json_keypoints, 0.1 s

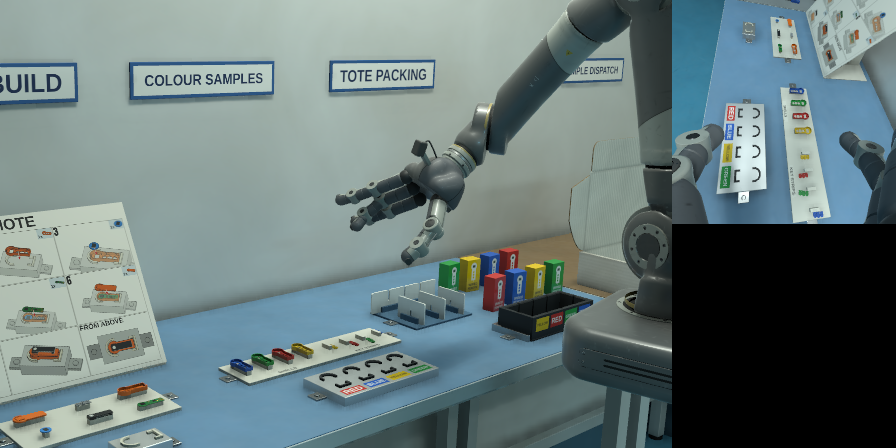R 522 96 236, 33 68 -66, 94 -31 16, 126, tips 0 -77 176, 30 119 162, 0 72 178, -30 119 162. Camera -378 1419 605, 59 -78 -21, -79 -61 3
{"arm": {"points": [482.2, 14.2, 314.8, 453.7, 117.8, 224.5, 590.3, 73.3, 247.7], "thumb": [0.0, -77.1, 176.1], "index": [30.3, 119.1, 161.9], "middle": [0.0, 71.7, 178.1], "ring": [-30.3, 119.1, 161.8]}}

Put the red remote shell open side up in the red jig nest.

{"arm": {"points": [497.6, 33.9, 323.1, 472.4, 114.7, 216.0, 595.7, 99.4, 254.4], "thumb": [0.0, -71.1, 176.1], "index": [30.3, 124.3, 156.7], "middle": [0.0, 59.7, 178.1], "ring": [-30.3, 124.3, 156.7]}}
